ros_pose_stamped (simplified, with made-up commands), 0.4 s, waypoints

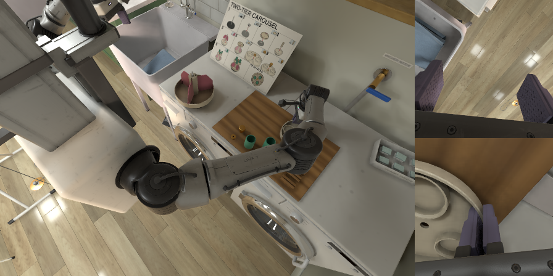R 667 -388 32, 0 0 -100, 82 57 0, 4. L 375 377 319, 7 -19 -98, -94 -34 0, 94. Base. Camera 37 -388 770, 35 31 -88, 64 -77 -2
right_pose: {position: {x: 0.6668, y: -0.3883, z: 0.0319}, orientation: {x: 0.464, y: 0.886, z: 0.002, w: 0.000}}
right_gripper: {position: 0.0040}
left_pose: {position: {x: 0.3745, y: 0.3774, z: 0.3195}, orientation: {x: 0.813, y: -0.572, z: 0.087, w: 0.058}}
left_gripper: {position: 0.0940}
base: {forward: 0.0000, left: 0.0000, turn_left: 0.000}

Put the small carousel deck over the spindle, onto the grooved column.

right_pose: {position: {x: 0.6302, y: -0.2667, z: 0.1091}, orientation: {x: 0.364, y: 0.931, z: 0.000, w: 0.000}}
right_gripper: {position: 0.0000}
left_pose: {position: {x: 0.3748, y: 0.3770, z: 0.3195}, orientation: {x: 0.813, y: -0.572, z: 0.087, w: 0.058}}
base: {forward: 0.0000, left: 0.0001, turn_left: 0.000}
